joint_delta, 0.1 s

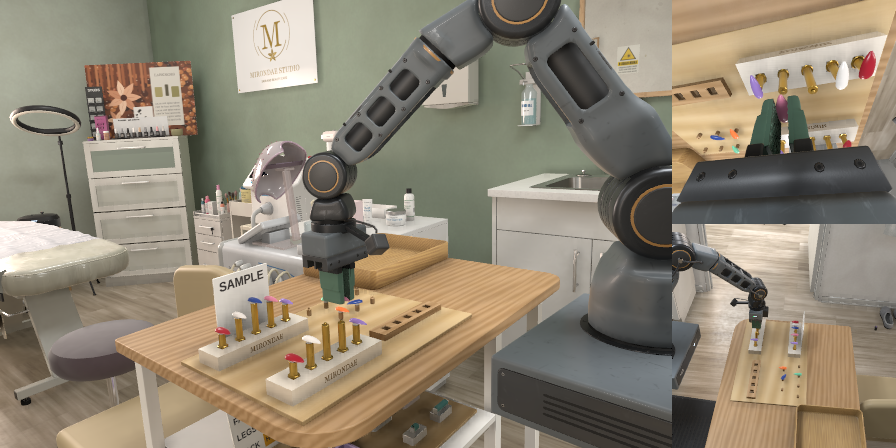R joints -29 25 109 0 46 -154, 436 208 129, -1 -1 -100, -6 100 -1, 12. Torso joints 518. Base. Camera -126 741 391, 71 -68 -19, -70 -71 -5

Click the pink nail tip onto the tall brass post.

R501510504500485500488 B500500500
